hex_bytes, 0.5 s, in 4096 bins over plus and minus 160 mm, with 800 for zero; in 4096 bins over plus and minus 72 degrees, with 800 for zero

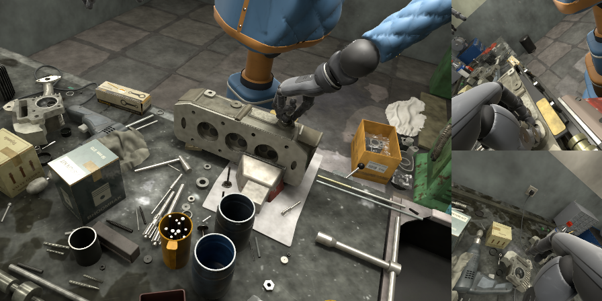R -236 280 800, 0 100 0, -87 0 -49, 96, tips 17 -13 122, 29 106 124, 6 107 125, -18 107 121. L 201 467 648, 0 100 0, 88 0 -47, 3, tips 25 -38 122, 25 -61 125, 6 -53 123, -14 -43 56. Camera 647, 6 68 73, 100 -9 0

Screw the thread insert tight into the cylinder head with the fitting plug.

8018008008008008000008008008008008008008008008008008008007E27F97F67F9801E28FFF7D77FC7FD8008008008007F780E800800800
